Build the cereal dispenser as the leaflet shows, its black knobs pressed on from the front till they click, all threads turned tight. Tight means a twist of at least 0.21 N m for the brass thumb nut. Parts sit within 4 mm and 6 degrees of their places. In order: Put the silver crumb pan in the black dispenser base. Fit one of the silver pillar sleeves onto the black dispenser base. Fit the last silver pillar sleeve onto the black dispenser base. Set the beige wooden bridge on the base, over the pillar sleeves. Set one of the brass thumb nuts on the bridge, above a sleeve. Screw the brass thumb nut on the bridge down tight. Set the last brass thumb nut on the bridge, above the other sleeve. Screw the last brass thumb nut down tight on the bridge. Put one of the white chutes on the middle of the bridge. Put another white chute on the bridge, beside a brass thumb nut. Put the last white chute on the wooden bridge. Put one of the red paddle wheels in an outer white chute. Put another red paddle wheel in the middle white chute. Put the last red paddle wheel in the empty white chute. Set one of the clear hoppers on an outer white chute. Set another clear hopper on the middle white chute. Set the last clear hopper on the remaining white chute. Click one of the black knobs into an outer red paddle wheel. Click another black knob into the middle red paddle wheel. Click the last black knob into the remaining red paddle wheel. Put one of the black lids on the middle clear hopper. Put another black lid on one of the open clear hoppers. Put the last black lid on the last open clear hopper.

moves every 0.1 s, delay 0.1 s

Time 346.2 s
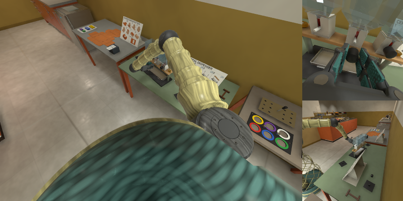C557 R499683481572533561564501423030e524577395 E466557

R506492505
R506492506
R504493504
R503495503
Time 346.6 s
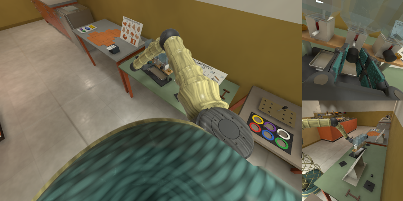C557 R501681482572533561564501424030e525575395 E466557

R502496502
hold
hold
hold
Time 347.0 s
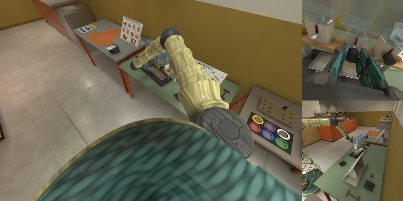C557 R502679484572534561564501424030e526574395 E466557

R500500500
R501500501
R502500501
R503499502
R503499502
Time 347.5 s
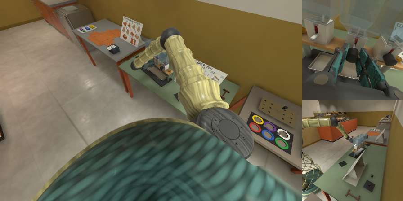C557 R503680484572533561564501424030e526574395 E466557

R503499502
R502499501
R502499501
R502499501
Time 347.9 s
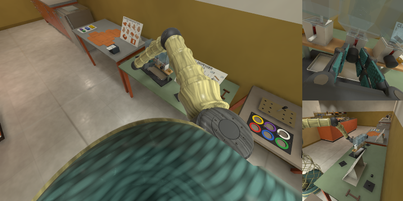C557 R504680485572533561564501423030e527574395 E466557

R502499501
R502499502
R503500503e506504500
R503500503e507504502
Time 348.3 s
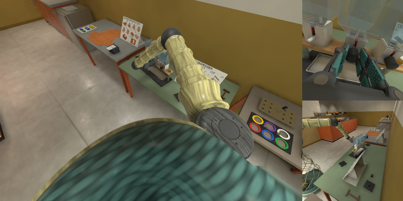C557 R505679486572533561564501423030e527574395 E466557

R504500503e504501500
R503499503
R503499502
R504499502
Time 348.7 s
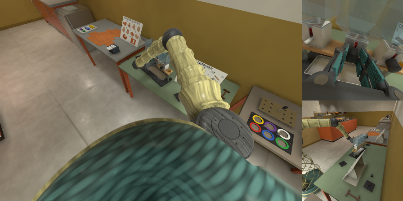C557 R507679487572533561564501424030e529575396 E466557

R504499503
R503499502
hold
hold
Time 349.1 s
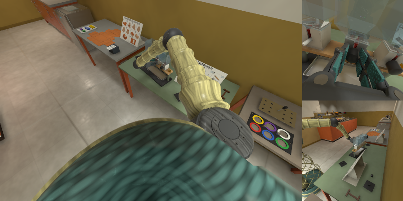C557 R508679488572534561564501423030e530575396 E466557

R499499499
R497499497
R496499497
R497499497
R498499498
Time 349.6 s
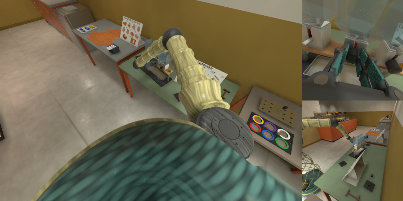C557 R507679488572533561564501424030e529575395 E466557

hold
hold
hold
hold
R498499498
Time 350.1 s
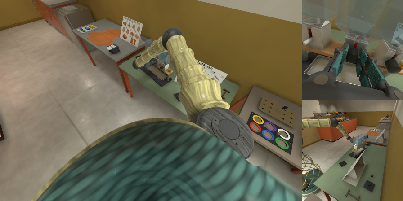C557 R507679487572533561564501423030e529575395 E466557

hold
hold
hold
R498499498500500500520
hold
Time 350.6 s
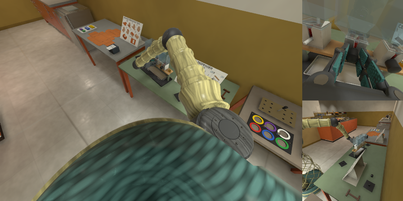C557 R507679487572533561564501423030e529575395 E466557

hold
hold
R500499500
hold
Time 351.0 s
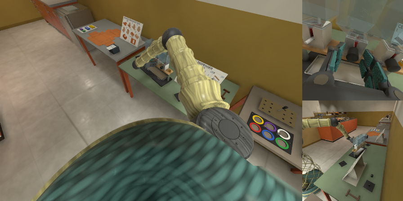C557 R507679487572533561564501423050e529574396 E466557

hold
hold
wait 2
R501500500
hold
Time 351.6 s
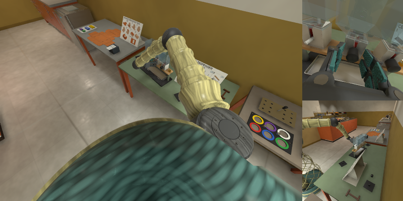C557 R507679487572533561564501423050e529574395 E466557

hold
hold
R490492491
R481484484e499486499
R478470482e500477499
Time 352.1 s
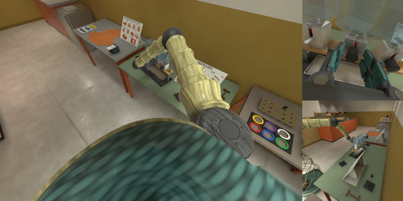C557 R505678486572533561564501423050e528573395 E466557

R480458483e503470499
R486450488e506464498
R493447493e509462497
R497446497e514464496
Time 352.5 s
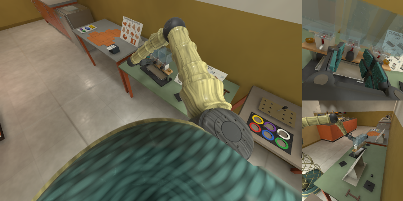C557 R497662479571533561565501424050e530561395 E466557

R499444499e514464495
R500444500e515466494
R500446499e515470494
R500452500e513472493
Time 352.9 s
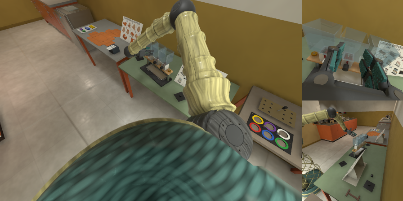C557 R496638479571534561565501424050e536545393 E466557

R500459500e509477494
R499477500e504487496
R499493500
hold
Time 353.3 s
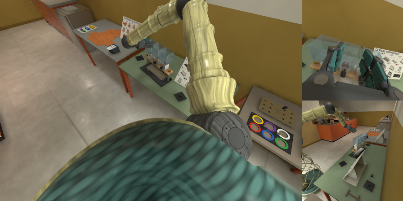C557 R496621479572534561565501424050e540536391 E466557

hold
hold
hold
B500500497
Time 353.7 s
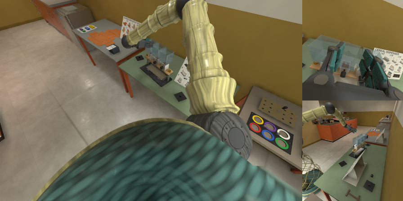C557 R496621479572533561564501423050e540536391 E466557

B500500487
B500500473
R504499499 B500500460
B500500449
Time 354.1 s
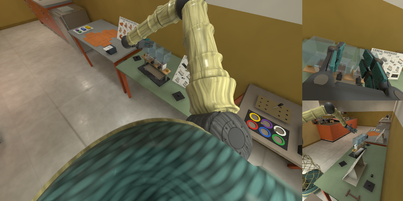C557 R496621479572533561564501423050e541536391 E466557

R502499499 B500500439
R501500499 B500500432
B500500428
R501499499 B500500428
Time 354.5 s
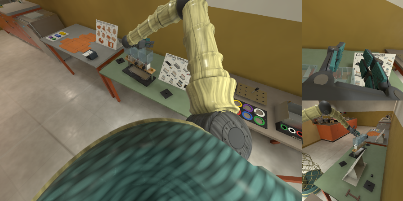C557 R497622479572533561564501423050e541536390 E466557

B500500429
B500500434
B499500440
R498499499 B499500451
